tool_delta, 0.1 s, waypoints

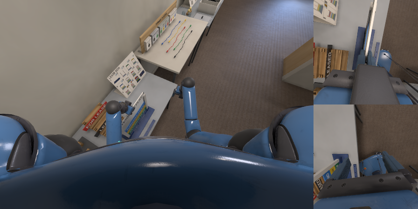R 184 735 416, -2 99 14, 94 7 -32, 94. L -176 692 298, 20 91 37, 88 0 -48, 9. Base. Camera 1039, 0 90 43, 100 0 0

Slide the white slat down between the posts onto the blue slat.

R500500500 L479500543500499500491 B500500500
